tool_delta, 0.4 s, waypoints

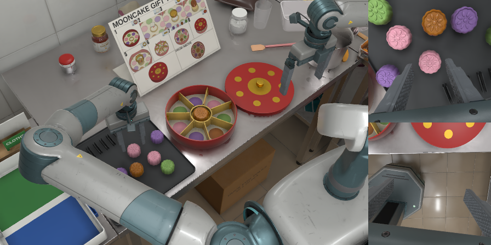R 360 911 841, 0 100 0, 87 0 49, 128. L -176 1098 739, 1 100 0, -90 0 -43, 58. Camera 1159, 0 80 60, 100 0 0

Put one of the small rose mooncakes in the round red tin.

R500500500 L499500536499499499500
